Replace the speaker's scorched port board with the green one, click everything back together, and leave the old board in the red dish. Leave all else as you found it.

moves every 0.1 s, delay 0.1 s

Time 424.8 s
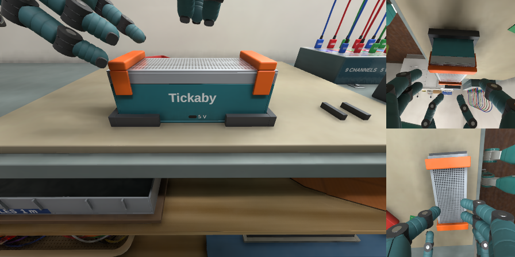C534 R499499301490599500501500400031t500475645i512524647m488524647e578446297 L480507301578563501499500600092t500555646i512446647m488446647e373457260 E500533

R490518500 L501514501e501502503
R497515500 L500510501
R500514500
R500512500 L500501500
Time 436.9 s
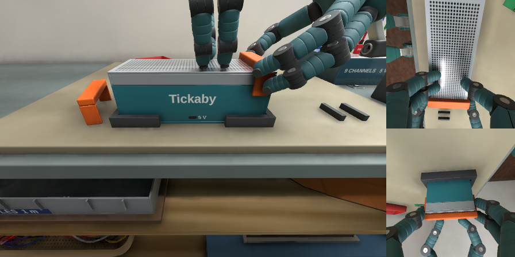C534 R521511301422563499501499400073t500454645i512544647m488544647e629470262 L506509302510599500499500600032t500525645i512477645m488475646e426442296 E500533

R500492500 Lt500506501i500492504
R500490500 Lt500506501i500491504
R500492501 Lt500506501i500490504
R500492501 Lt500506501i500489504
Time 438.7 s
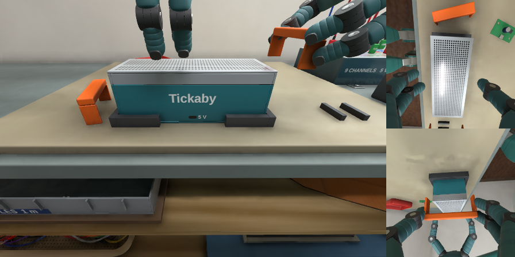C534 R533507301422563499501500400073t500454645i512544647m488544647e634464252 L494505302501600500499500600086t500551646i512447647m488450646e419438293 E500533

R504529500 Le500500500
R501529500 L500501500
R501524500
R500518500
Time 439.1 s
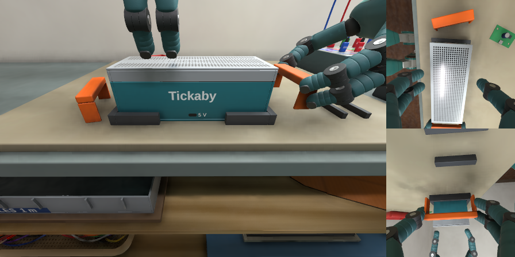C534 R534517301422563499501500400073t500454645i512544647m488544647e635468252 L493504302500600500499500600084t500551645i512450646m488450646e418437292 E500533

R500513499
hold
R500502500500500499500
Rt500546485m500460490
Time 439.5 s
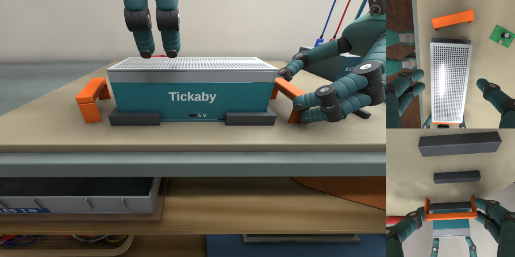C534 R534520301422563499501500400073t500455645i512544647m488544647e634470253 L493505302500600500499500600084t500551645i512450646m488450646e419437293 E500533

hold
Rt500525496i500479497m500479497 L501505500
Rt500500501i500500501m500500501 L502514499
R500501500t500499500i500501500m500501500 L502518499
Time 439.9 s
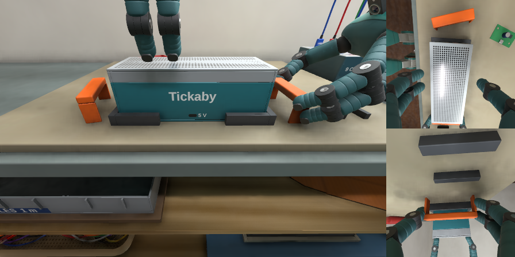C534 R534520301422563499501500400075t500453645i512545647m488545647e634470253 L494507302500600500499500600084t500551645i512450646m488450646e419438293 E500533

Rt500498500i500502500m500502500 L501514499
Rt500497500i500503500m500503500 L500508500
R500500500t500493500i500507500m500507500 L500504500
R499494500t500491500i500509500m500509500
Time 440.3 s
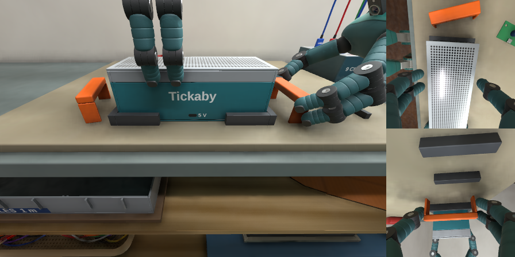C534 R534520301423563499501500400083t500449645i512549647m488549647e634470253 L494511302500600500499500600084t500551645i512450646m488450646e419441294 E500533

R497484500500500499500t500494500i500506500m500506500
R491481500500500494500e495485511
R481486500500500488500
R472490500500500484500
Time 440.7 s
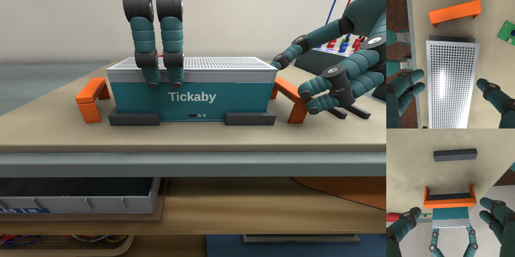C534 R530514301429570499501500400095t500443645i512555647m488555647e632466258 L494512301500600500499500600084t500551645i512450646m488450646e419441294 E500533

R470492500500500483500
R470491501500500482500
R470492501500500482500
R471495501500500483500
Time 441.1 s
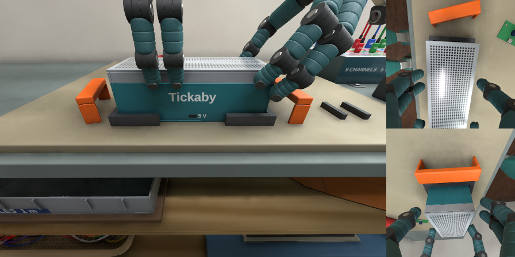C534 R517511301449586499502500400095t500443645i512555647m488555647e618464276 L494512302500600500499500600084t500551645i512450646m488450646e419441294 E500533

R474500500500500486500
R479508500500500490500
R485517499
R491518499
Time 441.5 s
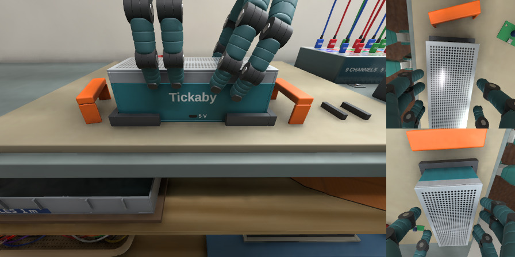C534 R509514301463593499502500400095t500443645i512555647m488555647e604464288 L494512302500600500499500600084t500551645i512450646m488450646e420441294 E500533

hold
R500502500
hold
hold
Rt500511500i500493500m500493500 L500500500t500494500i500509500m500509500
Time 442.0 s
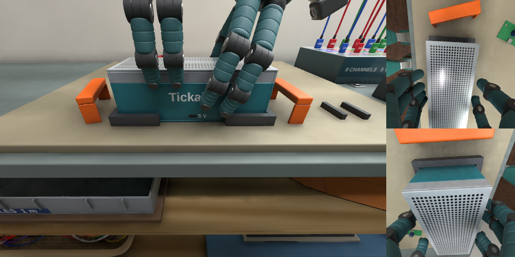C534 R508517301463593499502500400095t500443645i512555647m488555647e603465288 L494512302500600500499500600084t500551645i512450646m488450646e419441294 E500533

Rt500514500i500489500m500489500 Lt500490500i500512500m500512500
Ri500489500m500489500 Li500512500m500512500
Ri500489500m500489500 Lt500493500i500505500m500500501
Rt500493500i500500499m500500499 Lt500497500i500506500m500506500
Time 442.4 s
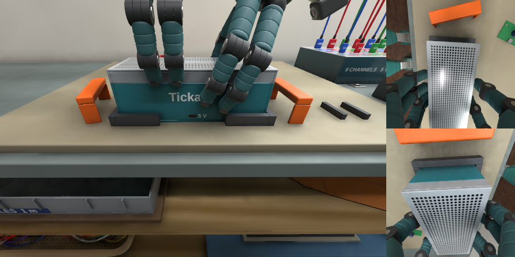C534 R508517301463593500502500400071t500455646i512543647m488543647e603465288 L494512301500600500499500600069t500544646i512458647m488458647e419441294 E500533

Rt500504500i500494499m500494499 Lt500477497i500520497m500521497
Rt500524496i500480497m500480497 Lt500460488i500534492m500536491
Rt500547485i500462490m500462490 Lt500455484i500538489m500538489
Rt500547483i500462489m500462489 Lt500452481i500541487m500541487
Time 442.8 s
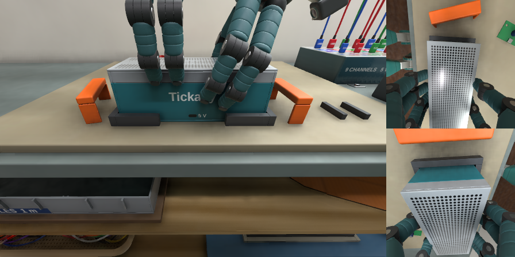C534 R508517301463593499502500400065t500457645i512539646m488540646e604465288 L494512301500600500499500600065t500542645i512460646m488460647e419441294 E500533

Rt500549482i500459488m500459488 Lm500542487
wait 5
L500499500
hold
hold
R500503500
R500506500
R500506500 L500496500
L500493500
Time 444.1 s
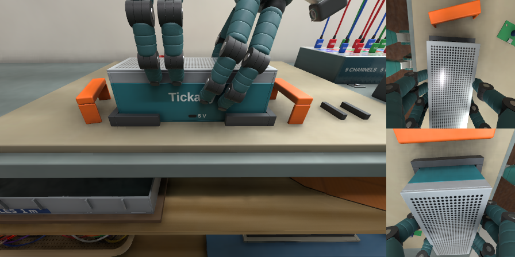C534 R508517301462593500502500400065t500457645i512539646m488539646e604465288 L494512302500600500499500600065t500542645i512460646m488460647e419441294 E500533

L500491500
L500490500
L500493500
L500493500
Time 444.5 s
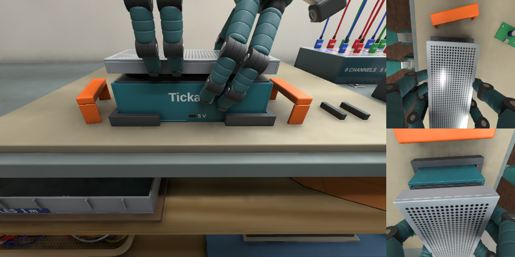C534 R508517301462593499502500400065t500458645i512539646m488539646e604466288 L494508301500600500499500600065t500542645i512460646m488460647e419439293 E500533

R500506500
hold
hold
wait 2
L500500501
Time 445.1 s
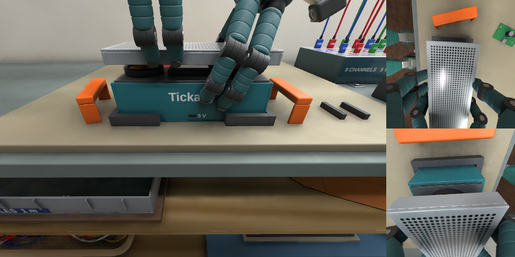C534 R508517301462593499502500400065t500458645i512539646m488539646e604465288 L494507301500600500499500600065t500542645i512460646m488460647e419438293 E500533

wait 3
Rt500526495i500478497m500478497 L485499501
R500505500t500501500i500499500m500499500 L468498501
Rt500499500i500501500m500501500 L455497501501500500500
Rt500498500i500502500m500502500 L452497501500502501500e458497478
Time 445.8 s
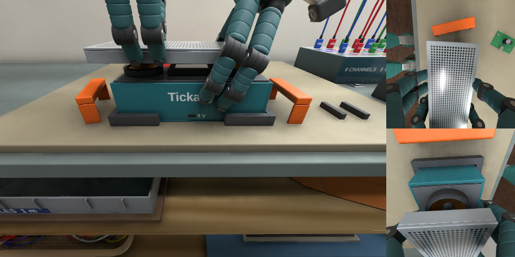C534 R508517301462593499502500400068t500456645i512541646m488541646e603466288 L485506302500600500499500600065t500542645i512460646m488460647e408438289 E500533

R500503500t500497500i500503500m500503500 L457498506500513501500e464500479
R500499500t500493500i500508500m500508500 L466499512500525501500e471503483
R500490500t500490500i500510500m500510500 L474501516500532501500e481506489
R501481500500500499500t500494500 L479501518500534501500e487507493
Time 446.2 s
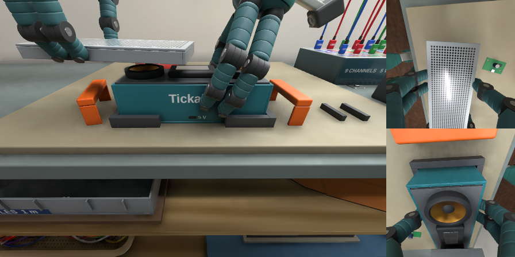C534 R508518301463593499502500400079t500450645i512546646m488546646e603465288 L468506305500600500523500597065t500542645i512460646m488460647e396440281 E500533

R503477501500500496500t500498500i500504500m500504500 L482500518500535500500e490505494
R506481500500500491500 L483502517500535501500e491505495
R508482500500500487500 L483500518501535501500
R509487499500500485500 L483501518500535501500
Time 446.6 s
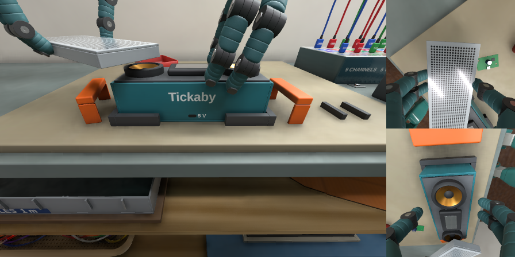C534 R510509301471596500502500400088t500447645i512552646m488552646e600457290 L460506312500600500568500573065t500542645i512460646m488460647e392442279 E500533

R510490499500500484500 L483502518500536500500
R510490500500500484500 L483502518500536500500
R508492500500500487500 L483503517501534501500
R506494500500500490500 L484507515501531501500
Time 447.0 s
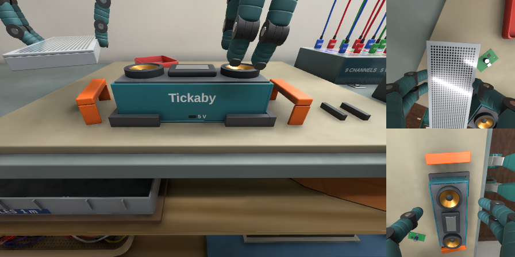C534 R514504301493600500502500400088t500447645i512552646m488552646e592451293 L452507320500600500596500530065t500542645i512460646m488460647e390445278 E500533

R504497500 L489517511500522500500
R502499500500500498500 L494527506500513500500e500509502
L498531503
L500529501
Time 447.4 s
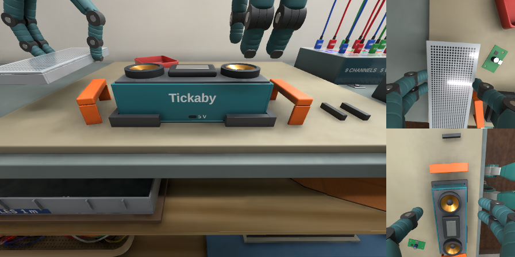C534 R516503301500600500502500400088t500447645i512552646m488552646e591449293 L448516324500600500600500502065t500542645i512460646m488460647e389449278 E500533

L501524500
L501517500
L500509499
L500503500
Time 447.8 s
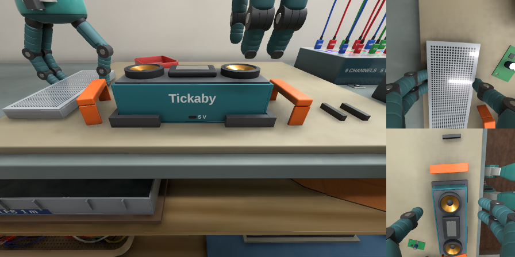C534 R516503301500600500502500400088t500447645i512552646m488552646e591449293 L448525324499600500600501501065t500542645i512460646m488460646e389453279 E500533

hold
hold
R499501500t500511500i500491500m500491500 Lt500474495i500522496m500522496
R499502500499501500500t500515500i500488500m500488500 L500501500500500499500t500499500i500500501m500500501
R499503500t500512500i500488500m500488500 Lt500501500i500499500m500499500
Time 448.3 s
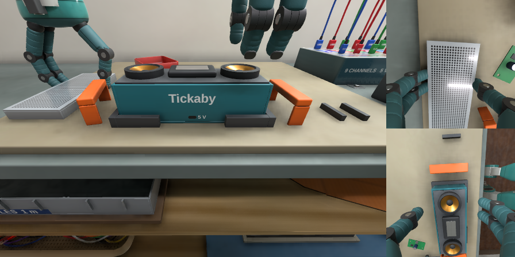C534 R516503301500600500501500400078t500452645i512548646m488548646e590450294 L448525324499600500600501501066t500542645i512460647m488460647e389453279 E500533

R499503500i500488500m500488500 Lt500502500i500497500m500497500
Ri500488500m500488500 L499501500t500502500i500496500m500496500
R500502501t500506500i500488500m500488500 L499499500t500506500i500492500m500491500
R500503501t500511500i500495500m500495500 L499493500t500506500i500491500m500490500
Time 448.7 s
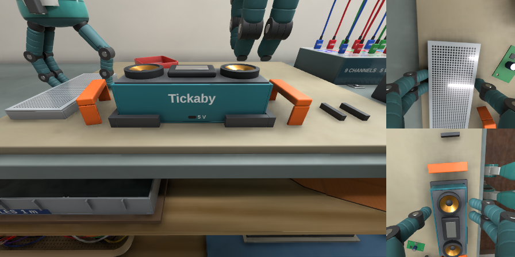C534 R516504301500600499501499400055t500461645i512533647m488533647e590450294 L448525324500600500600500501072t500546645i512457647m488458647e389453279 E500533

Rt500511500i500495500m500495500 L499487500t500504500m500492500
R500502500t500510498i500491498m500491498 L500483499t500501500i500498500m500498500
R500503500t500502500i500497500m500497500 L500483499m500501500
R500503500t500512497i500491498m500491498 L500489500
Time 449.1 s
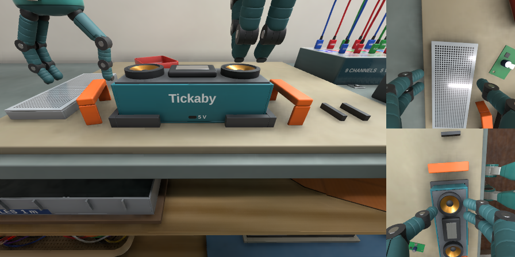C534 R516505301500600499501499400034t500473644i512525646m488525646e590451294 L448519324500600500600500501084t500551645i512450647m488449647e389450278 E500533

R500502500t500499501i500503501m500502501
R500502500i500503501m500503501
R500503500
R500505500
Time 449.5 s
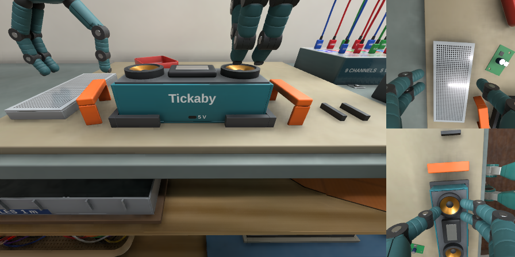C534 R516506301500600500501500400034t500474645i512525646m488525646e590451294 L448517324500600500600500501083t500551645i512450647m488450647e389450278 E500533

R500507500
R499506500 L500500500
hold
R500500500
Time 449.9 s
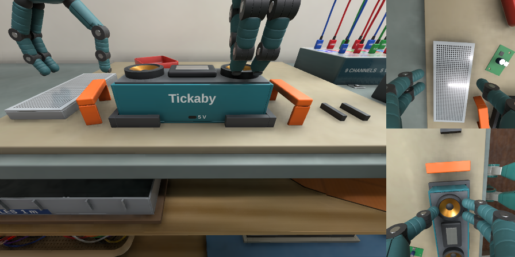C534 R515509301500600500501500400036t500473645i512526647m488526647e590453294 L448517324500600500600500501083t500551645i512450647m488450647e389450278 E500533

hold
Rt500504500i500496500m500496500 L502499499500499500500t500496500i500504500m500504500
Ri500495500m500495500 L511496495498491499500t500488500i500511500m500512500
Rt500505500i500495500m500495500 L521493491497481497500i500511500m500512500
Rt500505500i500495500m500495500 L530491487496473495500t500492500i500511500m500512500
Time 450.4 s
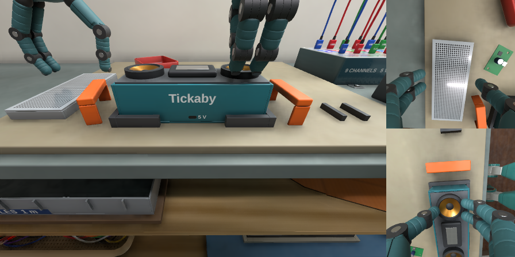C534 R515508301500600500501500400031t500475645i512523647m488523647e590452294 L451516322501600499599499511070t500544645i512456647m488457647e390449279 E500533

Rt500505500i500495500m500499500 L535489484495469494500t500494500i500512500m500512500e512492508
Rt500501500i500499500m500499500e500497500 L537488483494467494500t500489500i500512500m500512500
Rt500517493i500486495m500486495 L537488483494466494500t500489500i500512500m500512500
Rt500533483i500473488m500473488 L537488483494466494500t500488500i500513500m500512500
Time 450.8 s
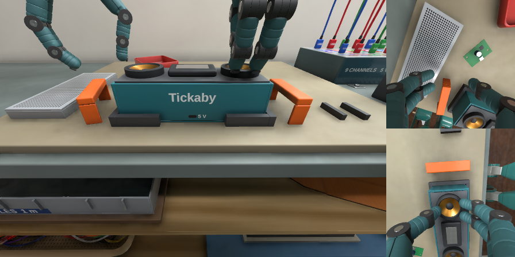C534 R515508301500600500501500400028t500477646i512522647m488522647e590451294 L467511316511599494584494554045t500533645i512470647m488471647e395446283 E500533

Rt500543472i500464481m500464481 L537488483494467494500t500488500i500513500m500512500
L537489483494467494500t500488500i500508500m500505500
L537489483494466494500t500495500i500506500m500506500
L537488483495466494500t500495500i500504500
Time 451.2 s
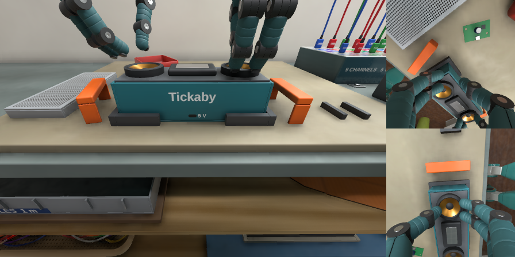C534 R515508301500600499501499400028t500477645i512522647m488522647e590451294 L483506309522597494548494588019t500519645i512483647m488482647e400444286 E500533

L535490483495467495500t500496499i500505499m500505499e516488506
L530498486495472495500t500486495i500512496m500511496e514490505
L522507490496479496500t500499500i500500499m500501500e511497505
L512514495498489498500i500497501m500498501e507505505
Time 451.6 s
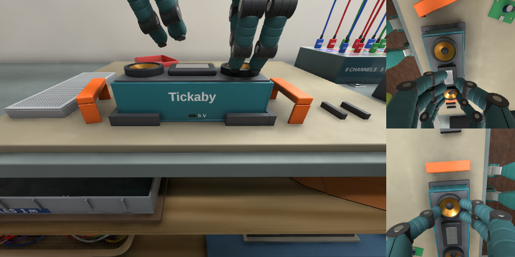C534 R515508301500600499501499400028t500477645i512522647m488522647e590451294 L497504302530595500505499600002t500510643i512491645m488490645e406441288 E500533

L504518498499496499500
L500517500
L500513500
L499512501
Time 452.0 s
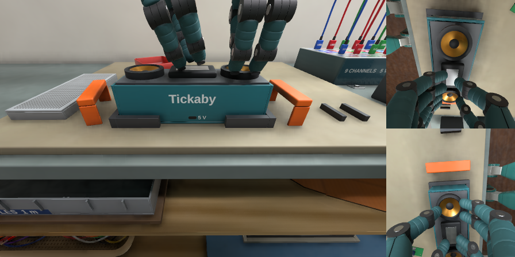C534 R515509301500600500501500400028t500477645i512522647m488522647e590452294 L499509301531595501499500600010t500515645i512488645m488487647e407444289 E500533

Li500497503
Li500496504
Li500495505
Lt500504500i500491505m500497500
R500499500 Li500490506
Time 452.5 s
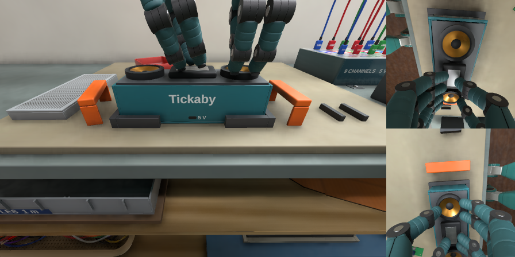C534 R515509301500600500501500400028t500477645i512522647m488522647e590452294 L500510301531595500499500600011t500516645i512489643m488486647e407444290 E500533

R500496500 Li500488506m500497500
R500493500 Lt500501500i500488506
R500490500 Li500487507
R500487500 Li500487507
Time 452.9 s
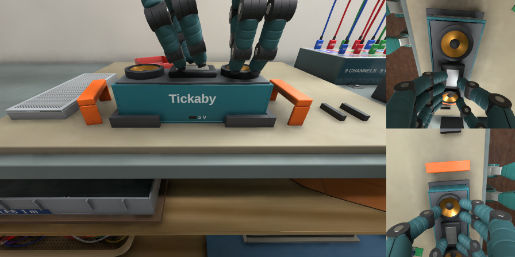C534 R515507301500600499501499400028t500477645i512522647m488522647e590451294 L499509301531595500499500600016t500519645i512487644m488483647e407444290 E500533

R500490501 Li500486507
R500495502 Li500485507
Li500483507
Li500483507
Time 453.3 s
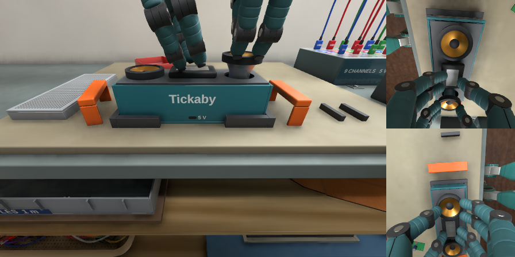C534 R516504301500600500501500400028t500477645i512522647m488522647e590449294 L499509302531595501499500600017t500519645i512487645m488483647e407444290 E500533

Li500482507
Li500481507
Li500480507
Li500479507
R500500502
Li500478507
Li500477507
hold
Li500476507
R500493501 L499506499t500508500i500466505m500491500
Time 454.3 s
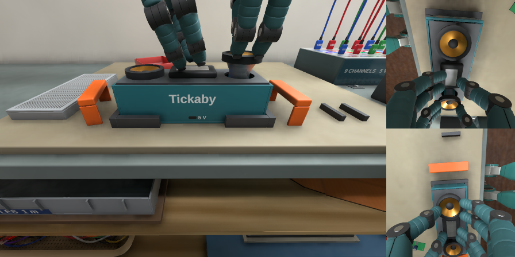C534 R515504301500600500501500400028t500477645i512522647m488522647e590449294 L499509302531595501499500600017t500519645i512486646m488483647e407444290 E500533

R501481502 L498494499t500509500i500463504
R507479511 L494488498500500503500i500462503m500492500
R516489524 L488486499501500508500i500492499
R525501537 L482491499500500513500i500515497
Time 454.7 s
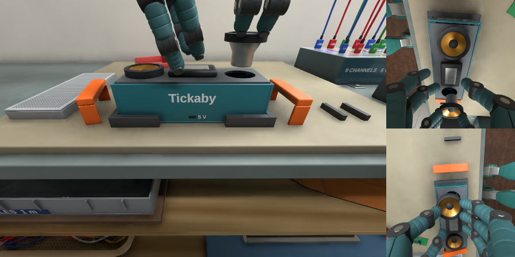C534 R517498304500600500501500400027t500477645i512522647m488522647e592446292 L498506301528596500499500600047t500527645i512451650m488474647e408440289 E500533

R529509544 L478499500500500517500i500521497
R528514543 L478502500500500516500i500515497
R525518538501499500500 L482502500500500513500
R518523526 L488502500500500509500
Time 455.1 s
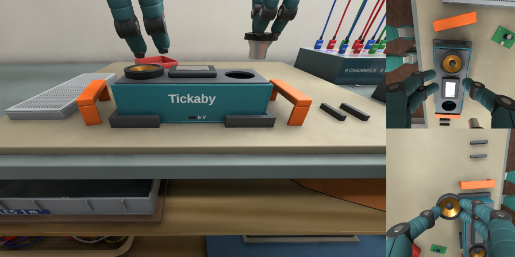C534 R529502322500600499501499400027t500477645i512522647m488522647e597451291 L488505301506600500499500600038t500528645i512471647m488473647e411436289 E500533

R509528513 L495501500
R502528504 Li500501500
R499524500
R499515499
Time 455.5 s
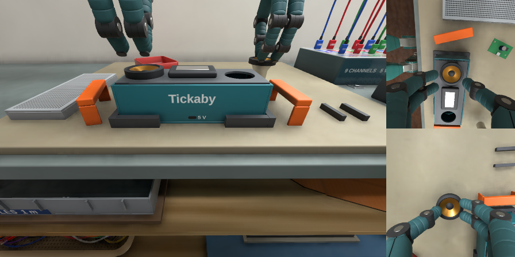C534 R532513327500600500502500400027t500477645i512522647m488522647e598457291 L486505301500600500499500600037t500528645i512473646m488473647e412436289 E500533

hold
hold
hold
hold
Rt500539476i500467484m500467484 L500507501499500500500
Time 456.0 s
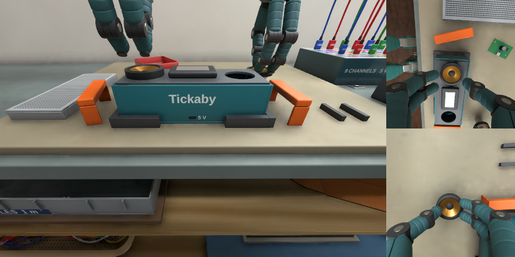C534 R532515327500600500502500400028t500477645i512522647m488522647e598457291 L486505301500600500499500600037t500528645i512473646m488473647e412436289 E500533

Rt500523489i500482492m500482492 L500513501
R500502500t500501498i500500498m500500498 L500514501e501504502
R501500500t500492500i500507499m500507499 L500510500
R501494500t500491501i500508500m500508500 L500505500
